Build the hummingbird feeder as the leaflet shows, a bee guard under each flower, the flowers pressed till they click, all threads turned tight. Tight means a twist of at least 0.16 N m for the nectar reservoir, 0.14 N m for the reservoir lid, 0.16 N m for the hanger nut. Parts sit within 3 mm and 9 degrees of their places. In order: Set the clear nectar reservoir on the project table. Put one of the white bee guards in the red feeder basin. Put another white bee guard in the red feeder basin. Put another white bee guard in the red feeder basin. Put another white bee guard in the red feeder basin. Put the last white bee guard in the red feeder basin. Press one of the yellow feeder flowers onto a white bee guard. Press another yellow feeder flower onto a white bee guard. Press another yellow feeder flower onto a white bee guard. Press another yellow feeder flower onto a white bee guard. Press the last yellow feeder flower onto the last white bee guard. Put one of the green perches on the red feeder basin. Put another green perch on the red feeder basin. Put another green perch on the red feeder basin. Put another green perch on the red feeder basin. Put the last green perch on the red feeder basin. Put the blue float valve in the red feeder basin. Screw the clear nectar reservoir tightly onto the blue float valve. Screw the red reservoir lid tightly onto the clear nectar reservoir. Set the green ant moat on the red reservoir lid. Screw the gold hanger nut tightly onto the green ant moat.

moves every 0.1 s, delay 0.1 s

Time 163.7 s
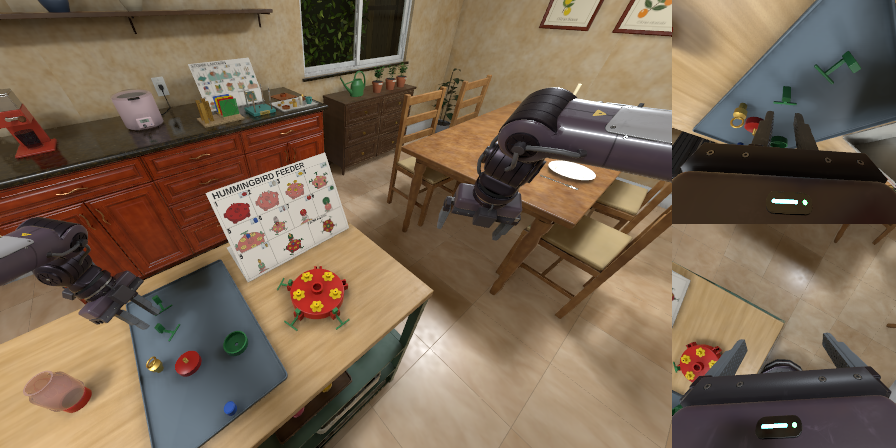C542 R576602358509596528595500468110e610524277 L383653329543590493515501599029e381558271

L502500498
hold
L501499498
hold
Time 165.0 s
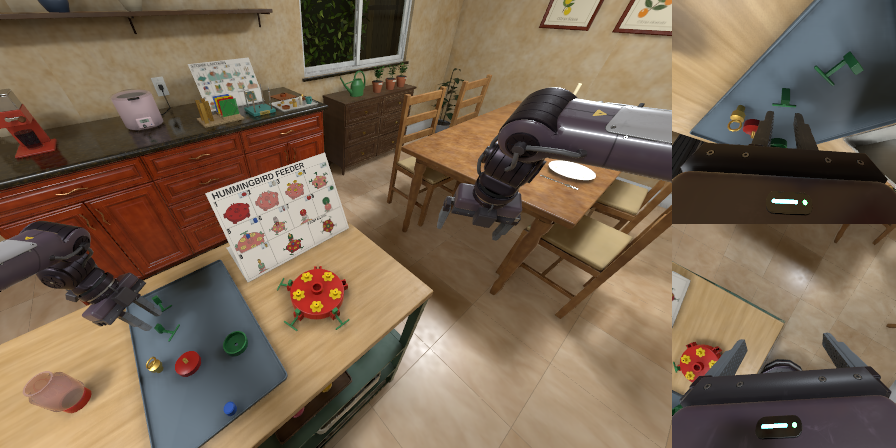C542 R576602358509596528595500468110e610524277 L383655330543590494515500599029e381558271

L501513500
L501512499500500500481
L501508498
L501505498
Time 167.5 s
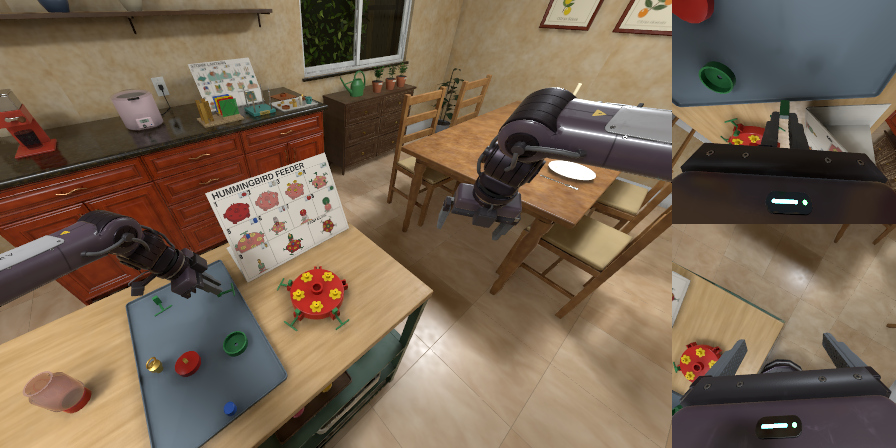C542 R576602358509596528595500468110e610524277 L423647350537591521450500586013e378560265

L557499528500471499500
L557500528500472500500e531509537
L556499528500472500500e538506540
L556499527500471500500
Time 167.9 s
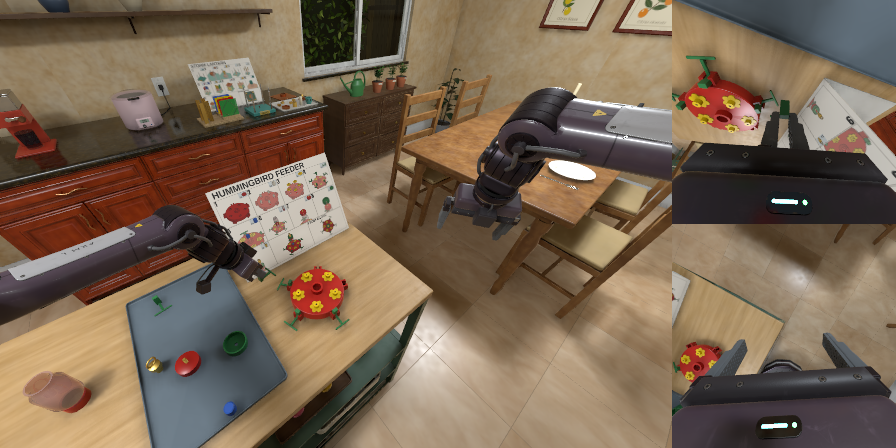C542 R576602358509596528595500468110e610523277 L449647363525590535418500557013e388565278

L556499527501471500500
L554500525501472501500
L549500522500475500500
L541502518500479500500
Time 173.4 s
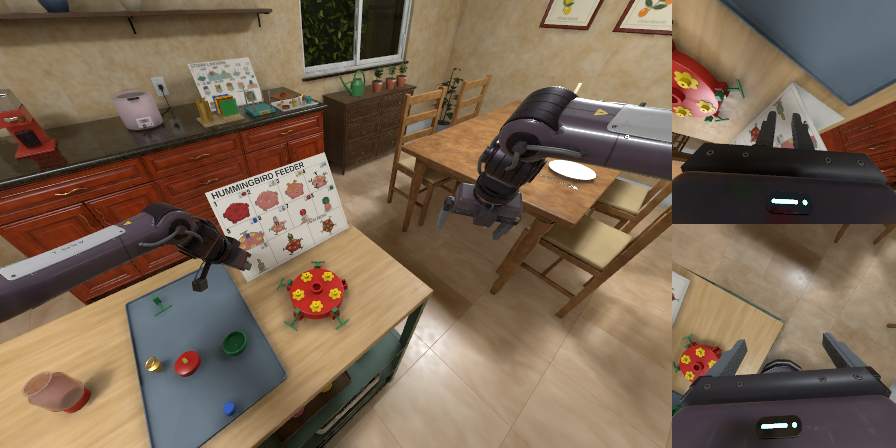C542 R576601358509596528595501468110e610523276 L429646367515590541406499535022e385565274

L436500483500513500500
L436500483500513500500e489492483
L436499483500513500500e494492489
L437498484500512500500e498495497
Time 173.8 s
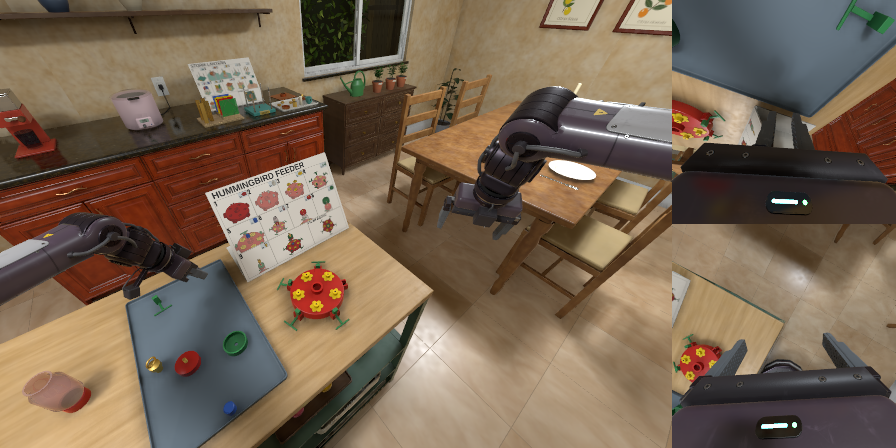C542 R576601358509596528595501468110e610523277 L400646360523590537415500553022e377562262

L444502484500511500500e502496503
L453505487500510500500e506500512
L466510491500507501500
L481515494500504501500
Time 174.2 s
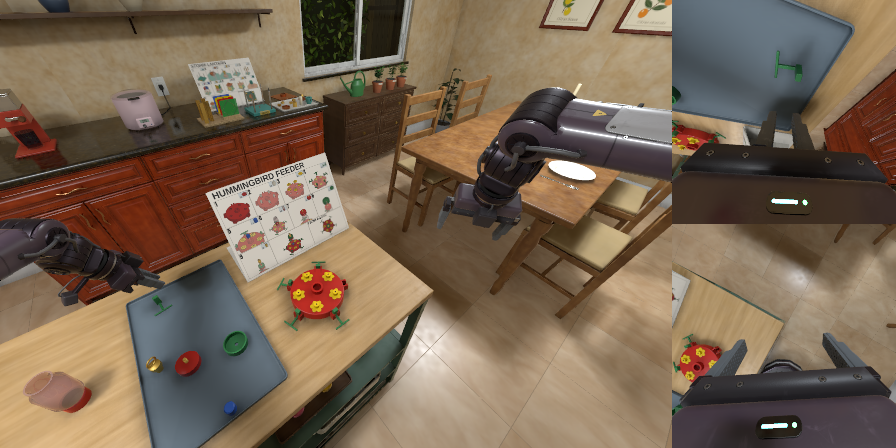C542 R576602358509596528595500468110e610524277 L375647354530590533426500567022e376560262

L492513496
L499509498
L502504499
hold
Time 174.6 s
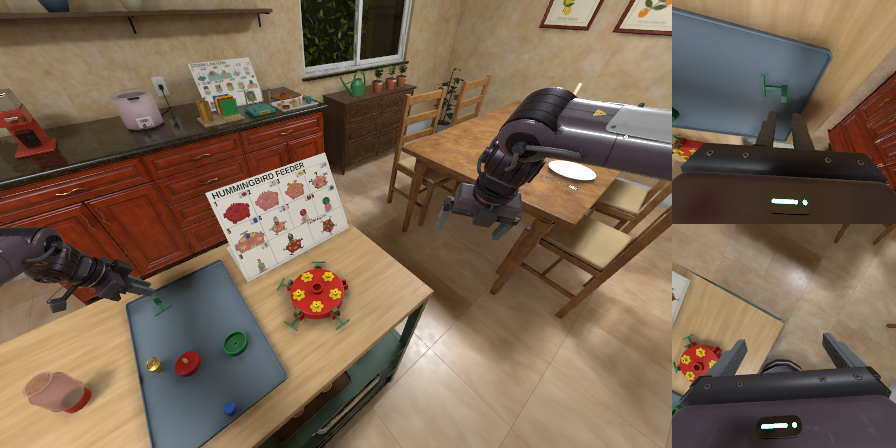C542 R576602358509596528595500468110e610524277 L369653352530590531428500570022e378563265

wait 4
L502499499
hold
hold
L502501498
L502503498
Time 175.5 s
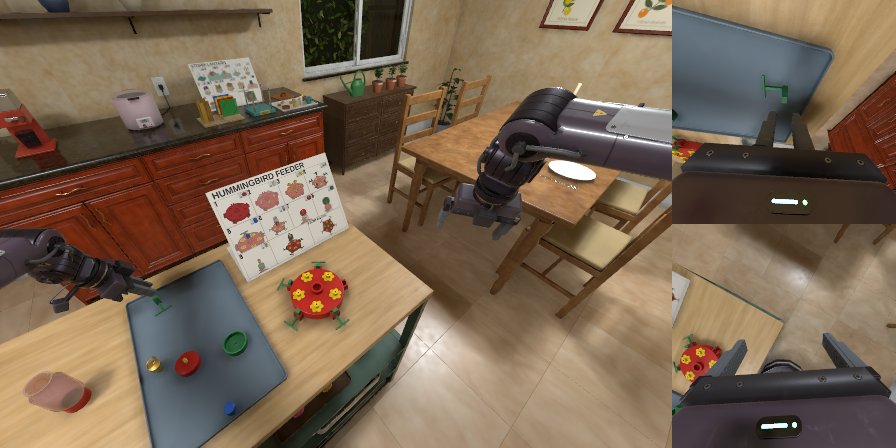C542 R576602358509596528595500468110e610524277 L370654353530590531428500569022e378563265

L501507497
L501511497500499500500
L501512498
L501512499500500500485
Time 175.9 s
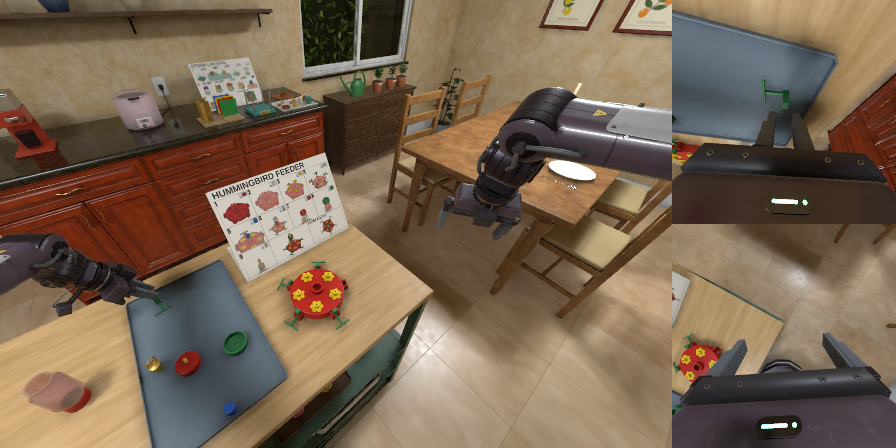C542 R576602358509596528595500468110e610524277 L370657352530590531428500569022e379565265

L501508499
L501505498
hold
L501499499
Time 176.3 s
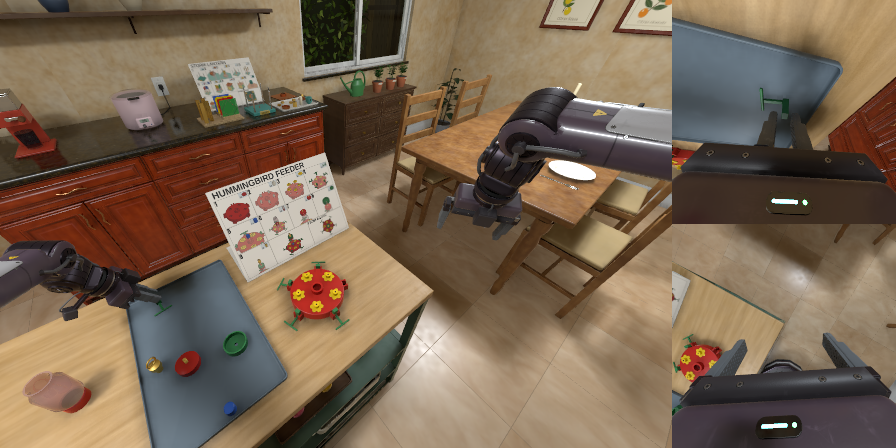C542 R576602358509596528595500468110e610524277 L370662352530590531428500569012e380567267

hold
hold
L501499498500500500497
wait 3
L501491499
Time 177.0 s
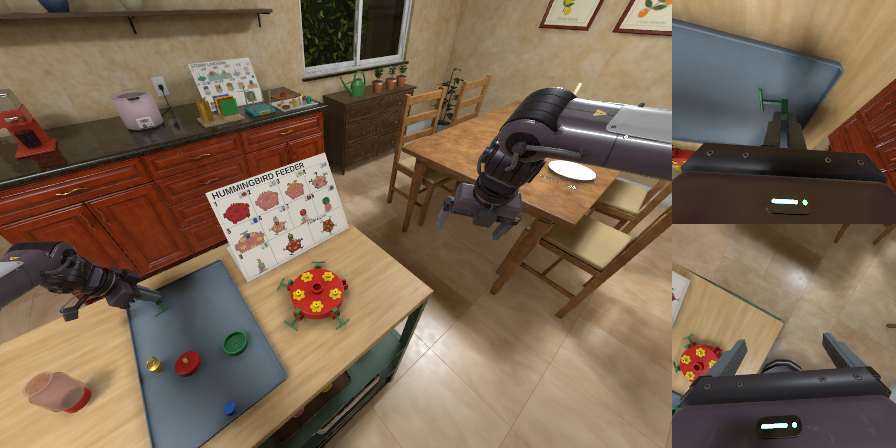C542 R576602358509596528595500468110e610524277 L370662352530590531428500569009e380567267

L502482499
L508470500501498500500
L516464500500496500500
L529471501500494500500
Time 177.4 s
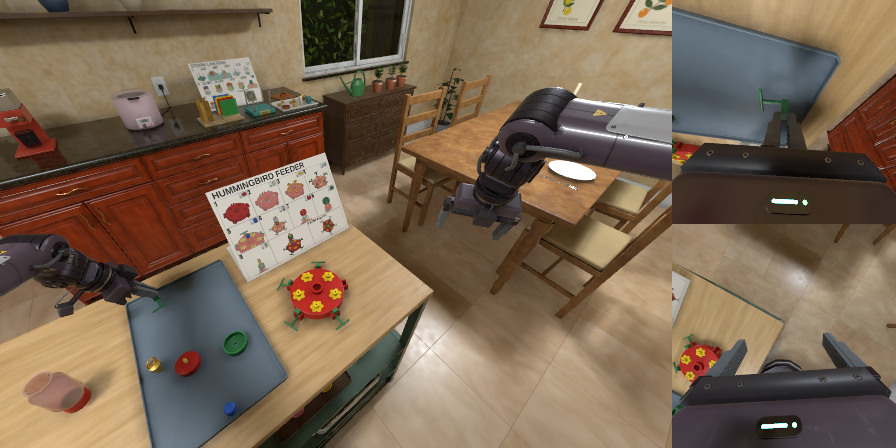C542 R576602358509596528595500468110e610523276 L371655352530590532427500568009e378564263

L543483504500491500500
L553493506500488500500
L559497507500486500500e501501502
L562499506500486500500e504502509
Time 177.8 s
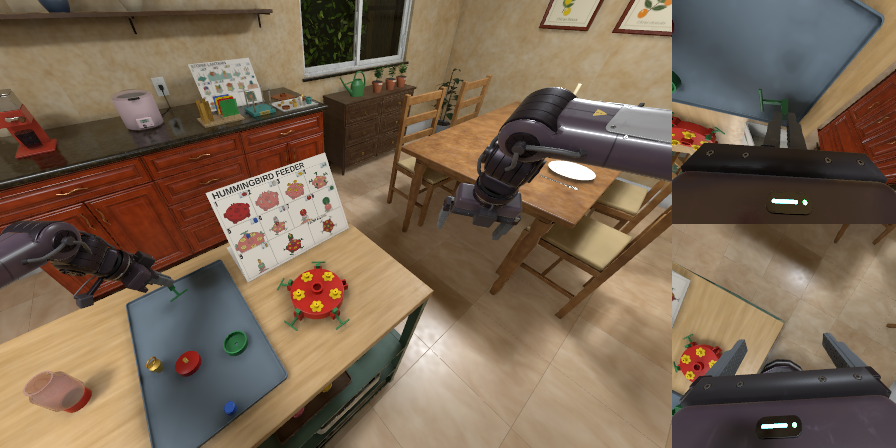C542 R576601358509596528595500468110e610524277 L388646355525590536418500557009e374562257

L562499506500486499500e508505517
L561499505500486499500e511507521
L561499506500486500500e516506528
L561500505500486500500
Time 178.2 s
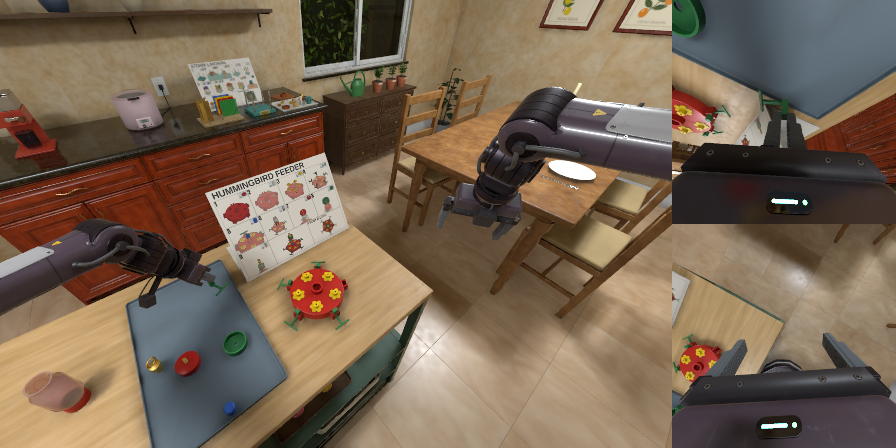C542 R576601358509596528595500468110e610523277 L415646358517590540408500538009e377563262

L561499506500486500500
L561499506500486500500
L560499506500485500500
L560499505500485500500e545507540
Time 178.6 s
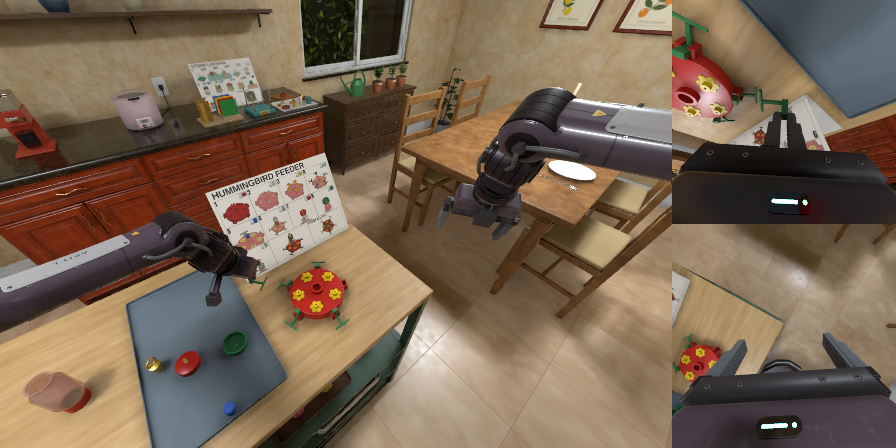C542 R576602358509596528595500468110e610524277 L443646360507590543402500517009e387567277

L561499505500486500500e551506538
L560499505500486500500e557507534
L560499505500486499500e562507529
L560499504501486500500e568505524
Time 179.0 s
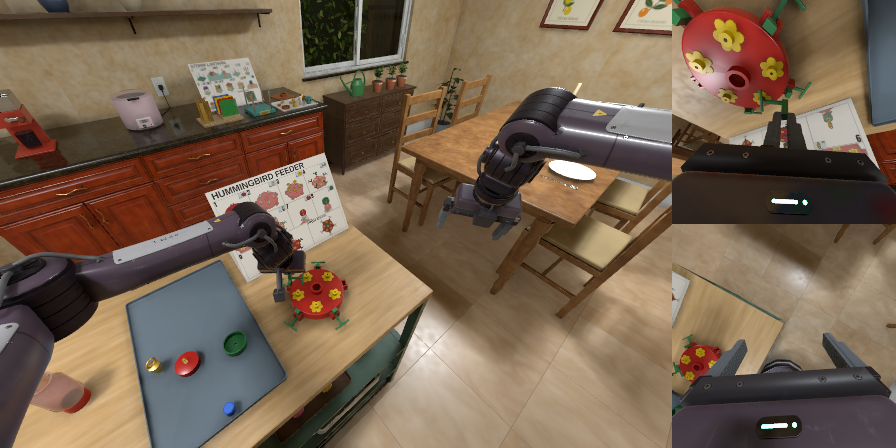C542 R576602358509596528595501468110e609524276 L469646363498590543400500495009e409571293

L559499504501486500500e574502518
L554500504500487500500
L546501502500489499500
L531505501501493499500
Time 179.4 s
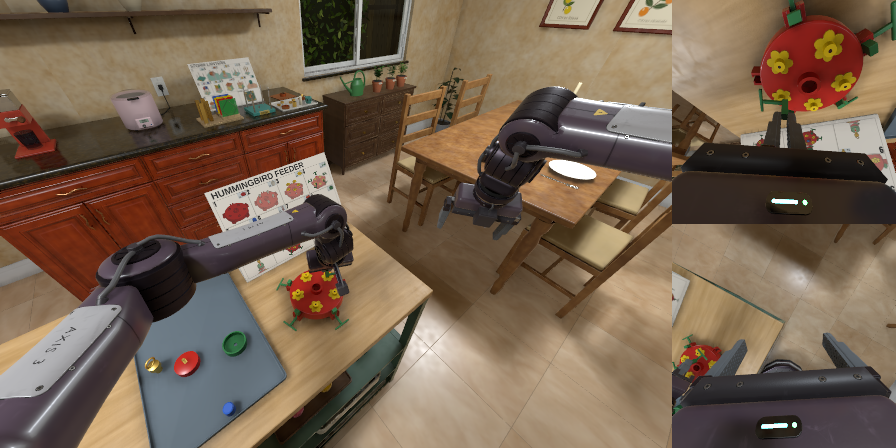C542 R576602357509596528595501468110e609523276 L495646366488590542403499474009e439572301

L517508500500496500500
L507507500500498500500
L502504499
hold
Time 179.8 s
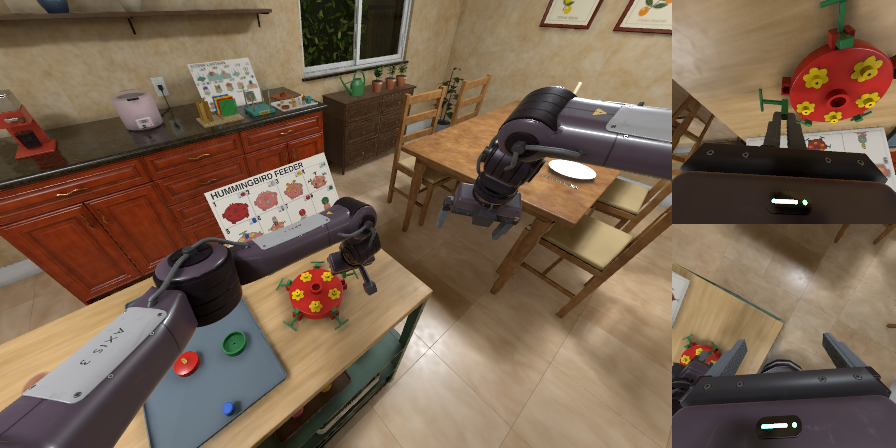C542 R576601357509596528595501468110e609523277 L505649367485590541406500466009e453573300

hold
hold
hold
L498499499
L496499499
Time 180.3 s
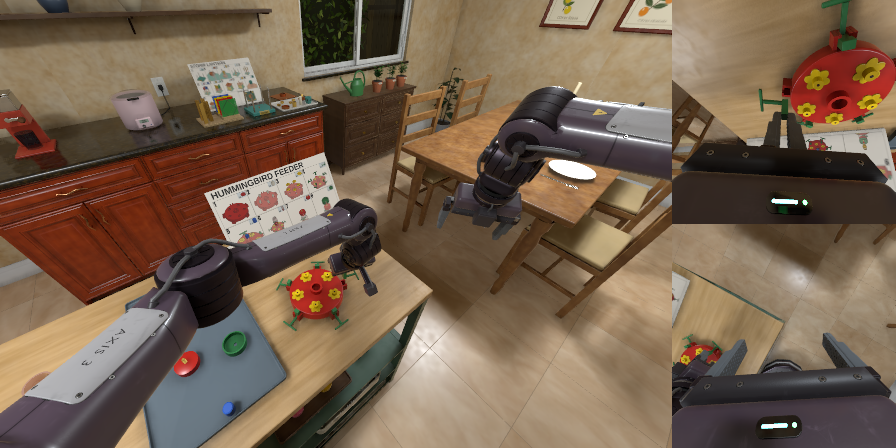C542 R576602357509596528595501468110e609523276 L505650367485590541406500466009e453573300

hold
L498499498
hold
hold
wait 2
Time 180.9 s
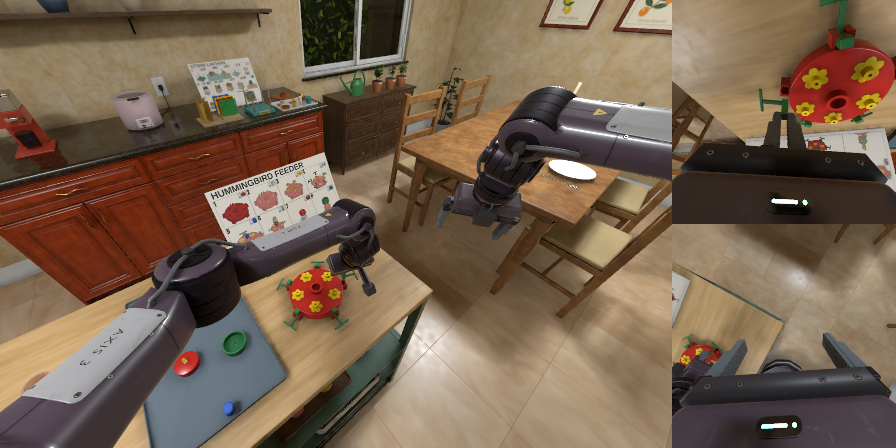C542 R576602357509596528595501468110e609523276 L504650367485590541406500466009e452573300

hold
L499501498
L500504497
L500508497
L499512497500499499500
L498515498
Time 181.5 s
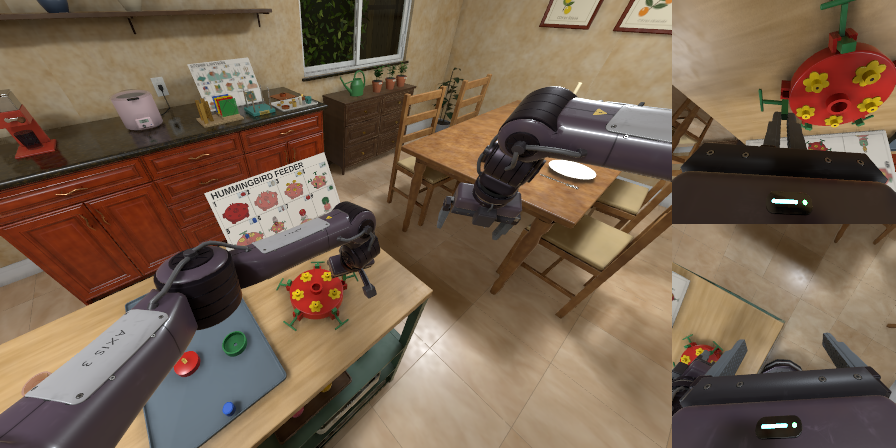C542 R576601357509596528595501468110e609523276 L505652366485590541406500466009e452574299

L498515499500500500500
L499511498
L500507498
L499503498
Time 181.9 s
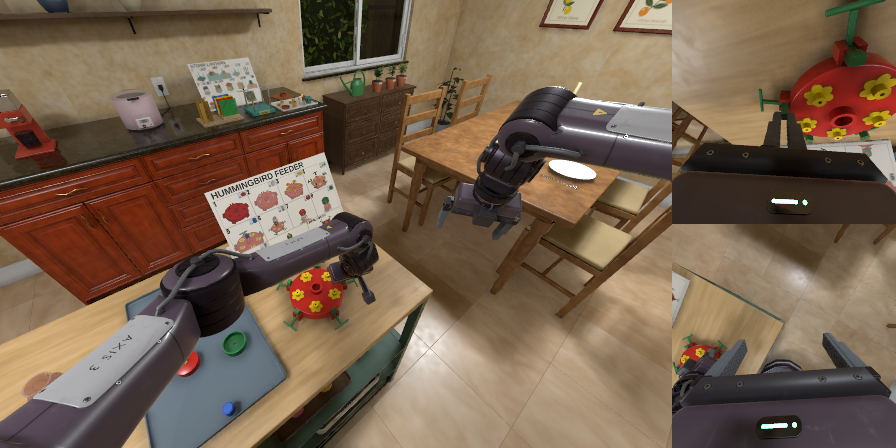C542 R576602357509596528595501468110e609523276 L505659366485590541406500466009e453577298

hold
hold
L499499499500500500509
hold
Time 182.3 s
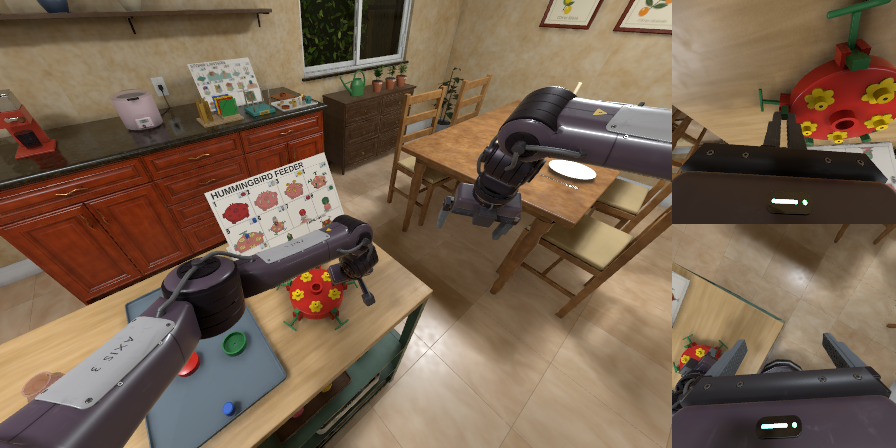C542 R576602357509596528595501468110e609523276 L505660366485590541406500466009e453578298

L499499498
hold
hold
hold
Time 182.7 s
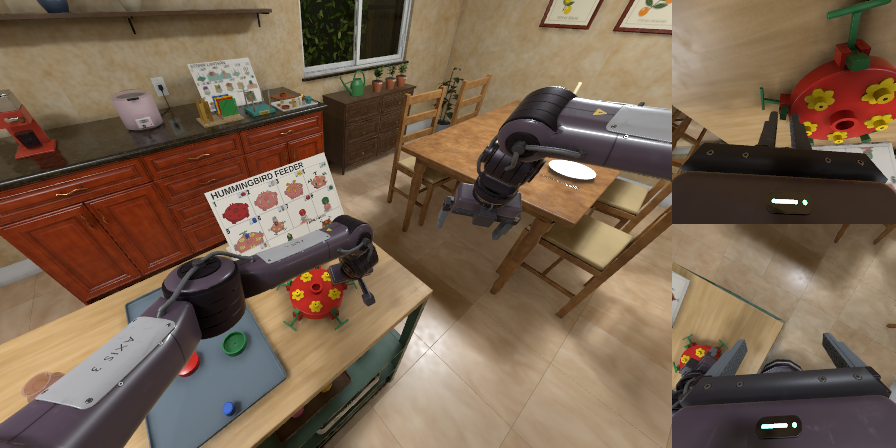C542 R576601357509596528595501468110e609523276 L505660366485590541406500466018e453578298

hold
L499491499
L498483498
L496478494499504500500
L492477489498510500521e477489505
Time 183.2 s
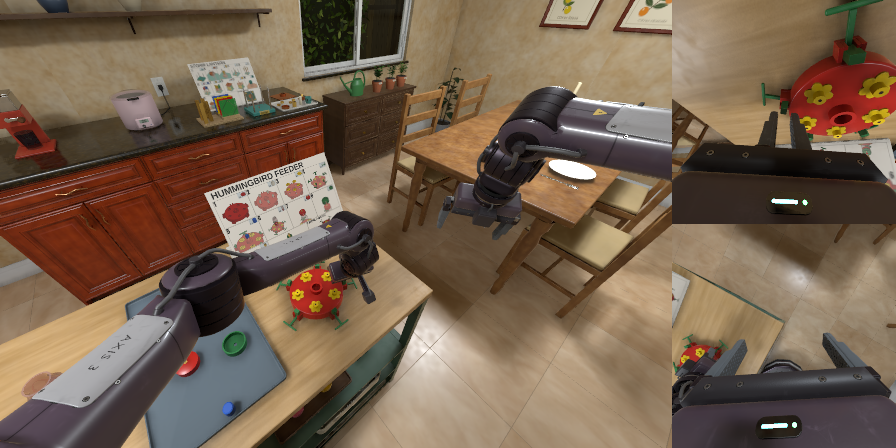C542 R576602357509596528595501468110e609523276 L505656366485590541406500466018e452576299

L486485481497519499500e459492504
L480495472496527499500e445497499
L474500465495534500500
L472500460494539501500
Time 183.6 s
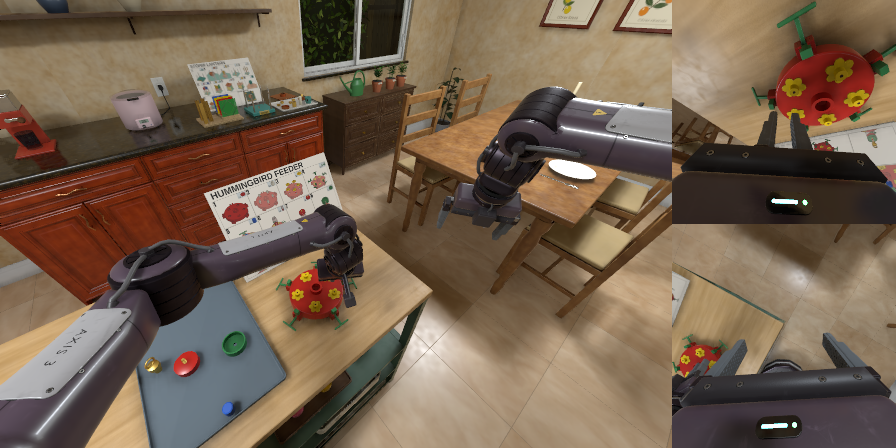C542 R576602357509596528595501468110e609523276 L499650358497592539400500493026e434573300

L471500457493541501500
L471500457493541502500
L470501457494541504500e459489482
L469501457495541504500
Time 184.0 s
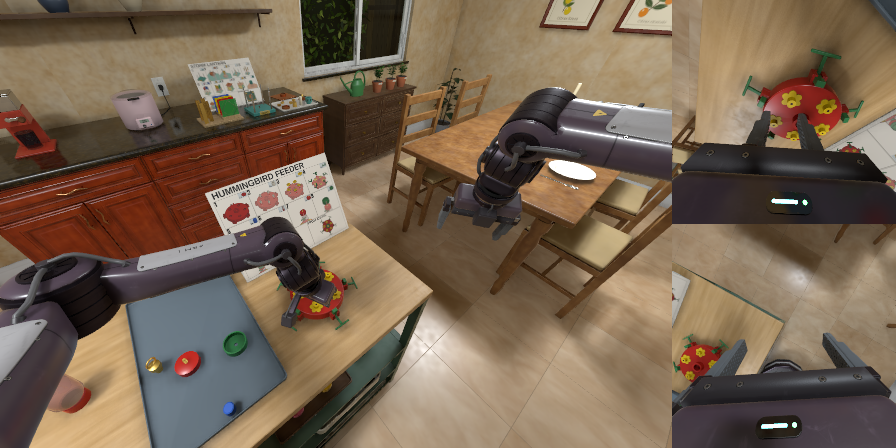C542 R576602358509596528595501468110e610524277 L487650340516595526414500551039e409572293

L468500457495541505500
L467500458496541506500
L467501458497541506500
L466501458498541506500
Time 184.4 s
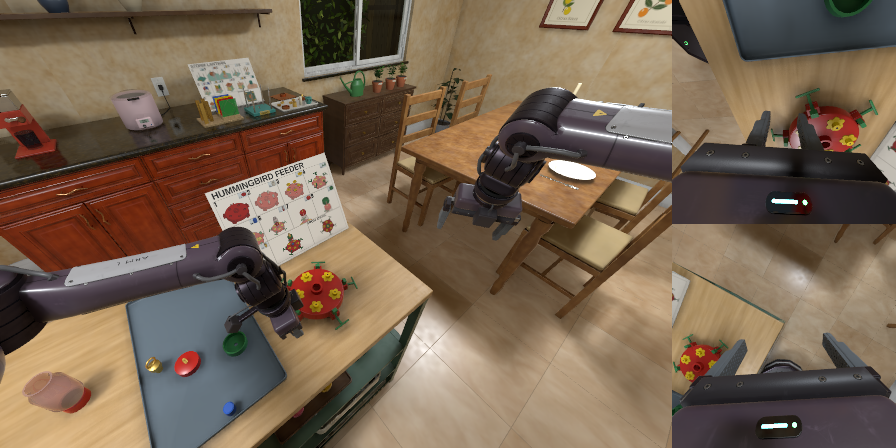C542 R576602358509596528595501468110e610524277 L473650322519598509461499592039e395567285

L466500459499541507500e482488485
L466500459500541507500e484488485
L466500460502540507500e482490481
L467500461503539506500e485486481
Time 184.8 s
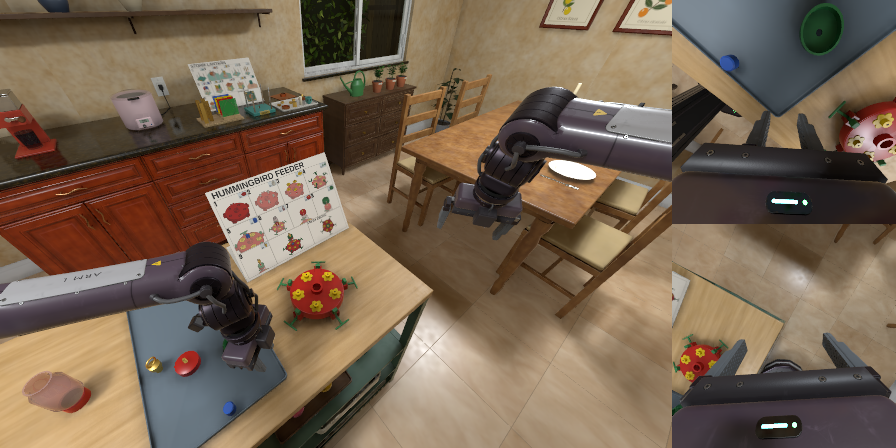C542 R576601358509596528595501468110e610523277 L458650304511599498523500597039e386562277

L470501465502536505500e485486481
L474503471502531504500e487494480
L482506479502522503500
L489508487502513502500
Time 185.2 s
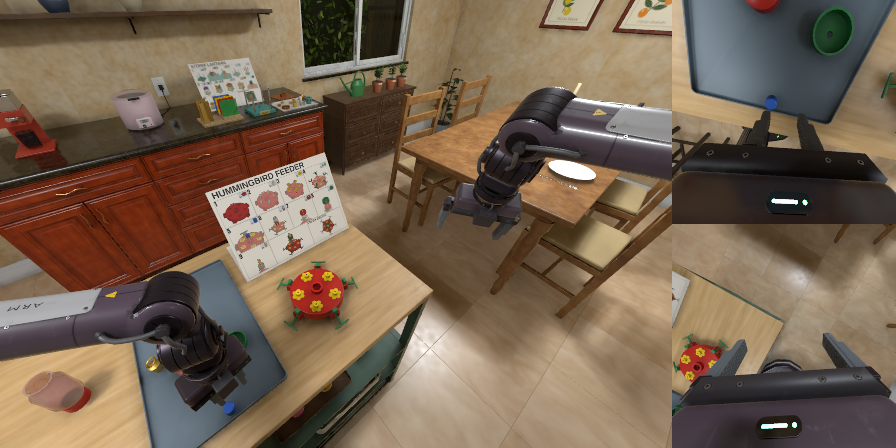C542 R576601358509596528595501468110e610523277 L445651289502600499571500571039e378557267

L495508494501506501500
L499505498500502500500
hold
hold
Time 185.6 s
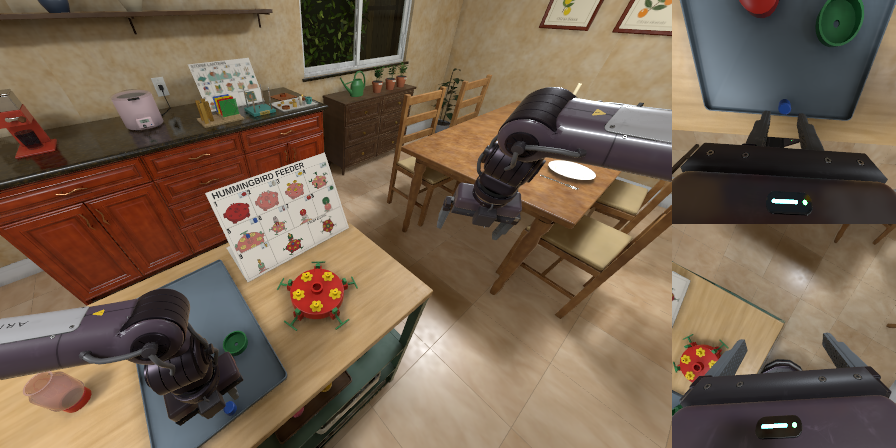C542 R576602358509596528595501468110e610523277 L442654286500600500579500561039e377559264

L500500499
hold
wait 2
L501500500
hold
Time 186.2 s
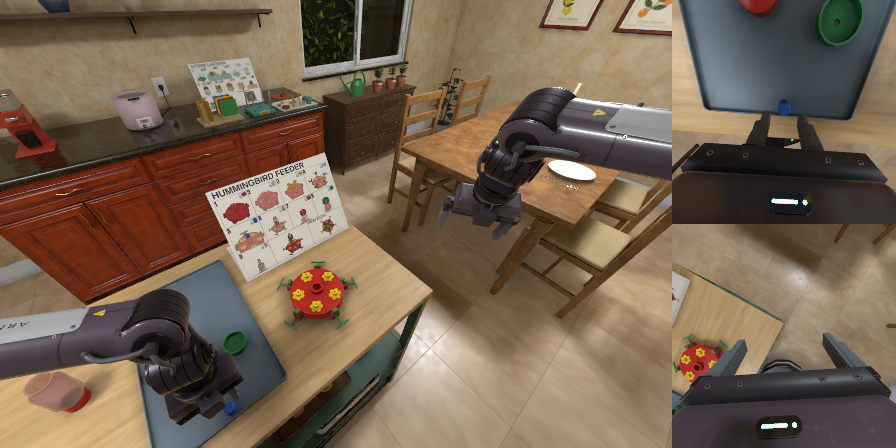C542 R576602358509596528595501468110e610523277 L442655286500600500579500561039e377559264

hold
hold
L500502499
L500506499
L499511500
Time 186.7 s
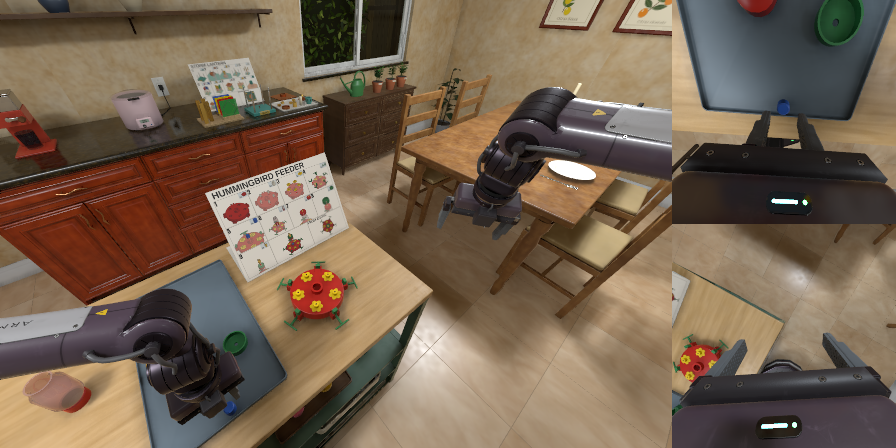C542 R576602358509596528595501468110e609523277 L442655286500600500579500561039e377559265

L499515500
L500517499
L500516499500500500479
L500511499
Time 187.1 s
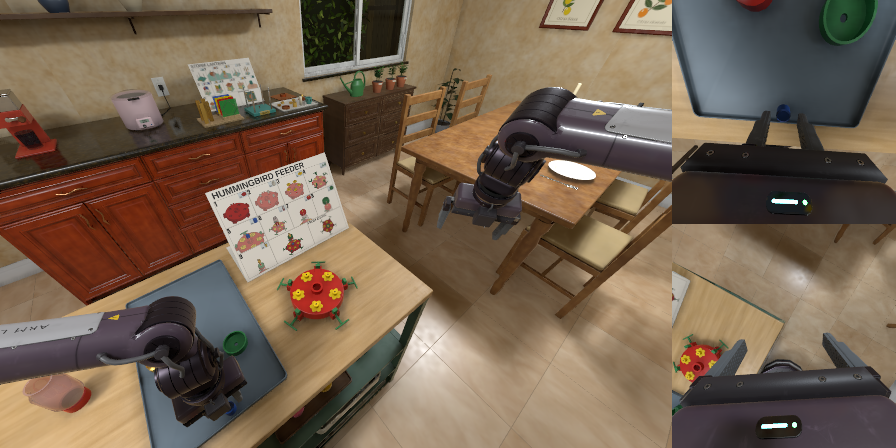C542 R576602358509596528595501468110e610523277 L442662286500600500579500561039e378562266

L500506499
L500503499
hold
hold
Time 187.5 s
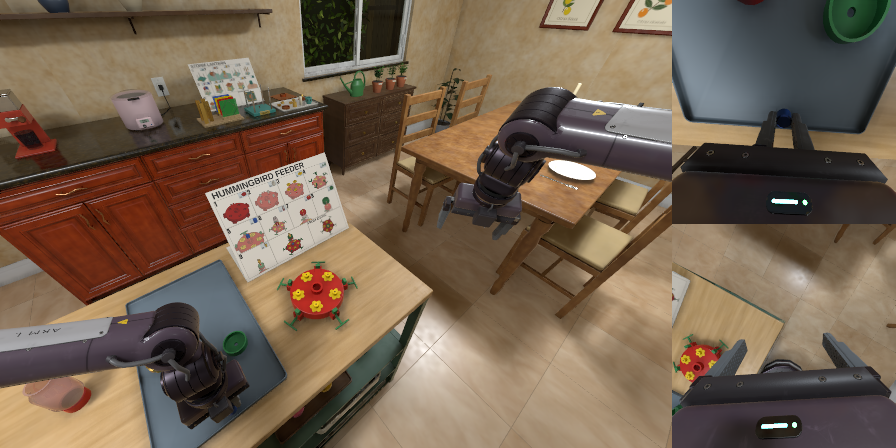C542 R576602358509596528595501468110e609523277 L442665286500600500579500561022e378563266

L500498499
L501495500500500500496
L503490505
L507486512
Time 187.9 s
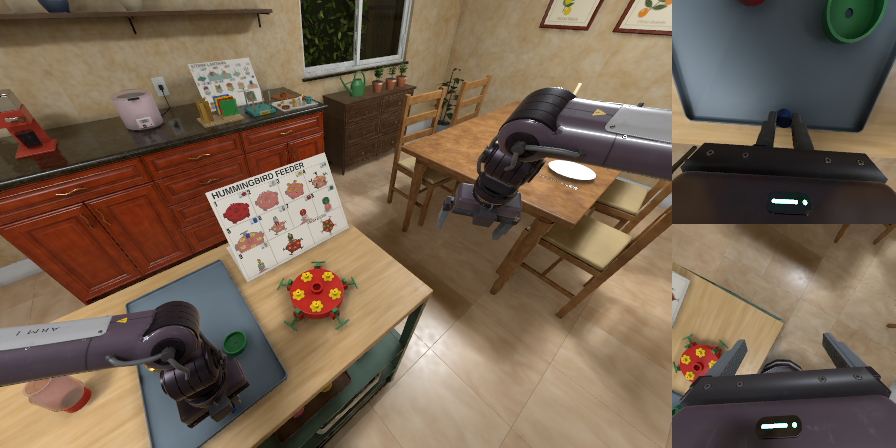C542 R576602358509596528595501468110e610523277 L443664287500600500579500561021e379563266

L515484524e515491524
L522483536
L528483545
L531484550
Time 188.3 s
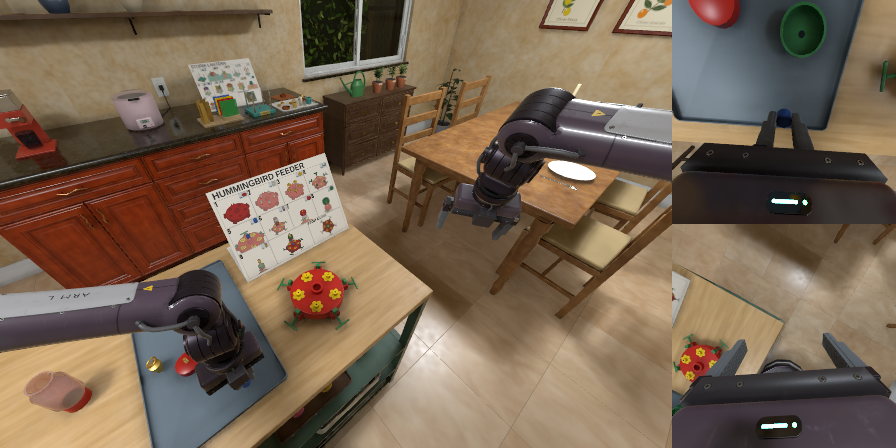C542 R576602358509596528595500468110e610524277 L450657300500600500579500561021e385560275

L532483552e540485537
L532483552e543480534
L532484552e545484529
L532487552501500500500e550485526
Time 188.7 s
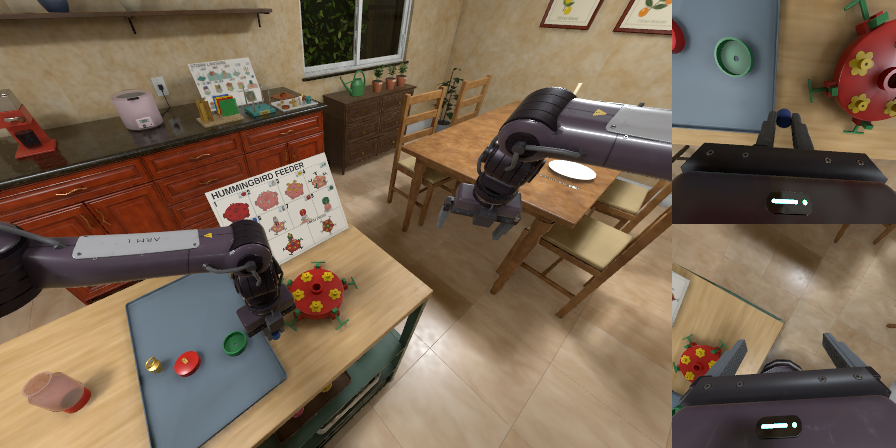C542 R576602358509596528595501468110e609524277 L465650323500600499579501561021e401554291

L531492552e552491522
L530496552e553499518
L527499547
L523501540
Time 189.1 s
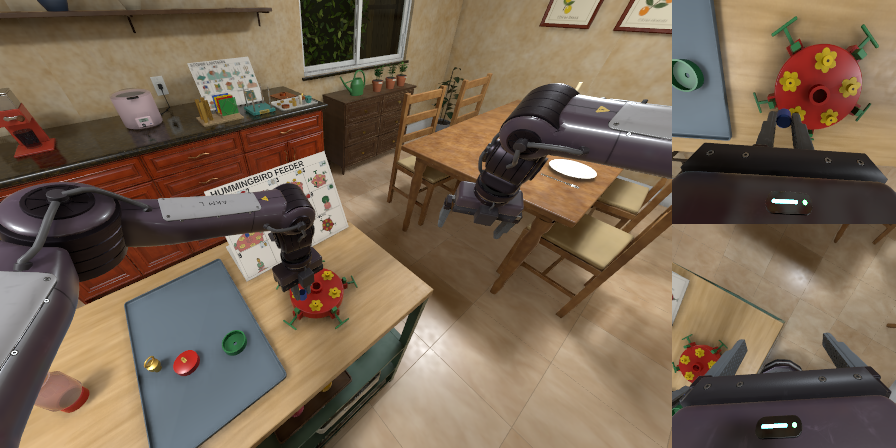C542 R576600357509596528595501468110e609523276 L479646346500600499579501561021e424549300

L515506527
L508508515
L502508506
L499505501
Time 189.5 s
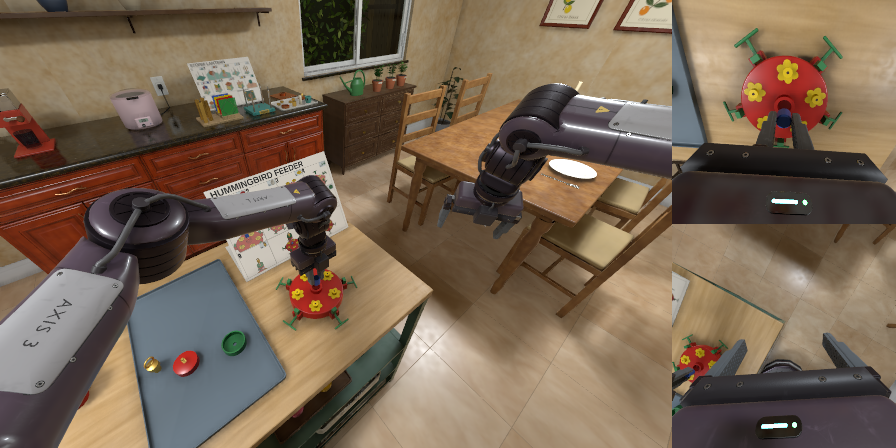C542 R576601357509596528595501468110e609523276 L485649357500600500579500561021e440553303

L498503498
hold
hold
hold
hold
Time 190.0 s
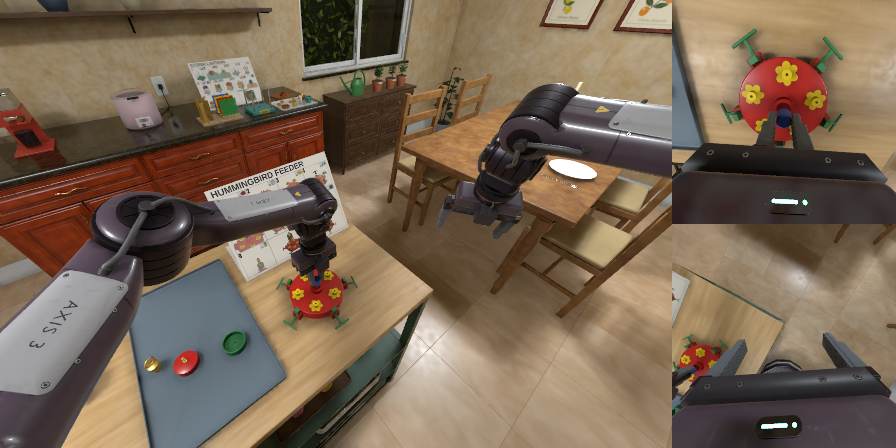C542 R576601357509596528595501468110e609523276 L485650358500600500579500561021e441554303

hold
L498499498
hold
L498499498
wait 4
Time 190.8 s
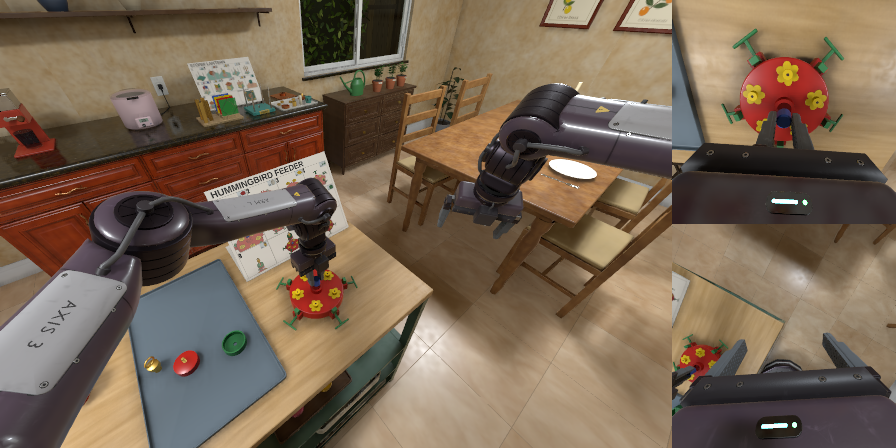C542 R576601357509596528595501468110e609523276 L485650357500600500579500561021e441554303

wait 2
L498501499
L498506499
L499509499
L499510499
L499510499
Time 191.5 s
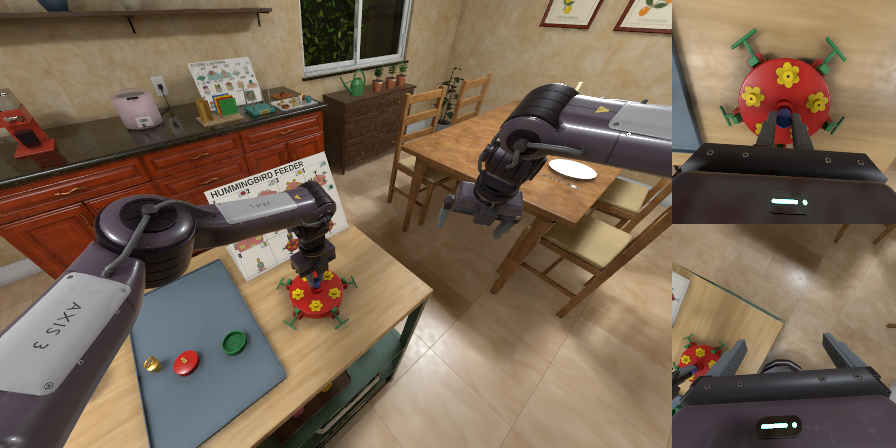C542 R576601357509596528595501468110e609523276 L485652358500600500579500561021e442555303

L499508498500500499500
L499505498500500499510
L498502498500500500509
hold
